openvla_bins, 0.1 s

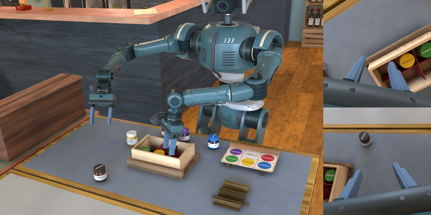R -267 61 1564, -6 98 -21, -98 -2 18, 69. L 28 162 1401, -11 94 33, -36 -35 87, 50. Base. Camera 840, -5 -92 -40

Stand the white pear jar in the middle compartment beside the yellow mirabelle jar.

143 130 141 127 127 128 160 131 131 120 132 130 120 116 128 128 128
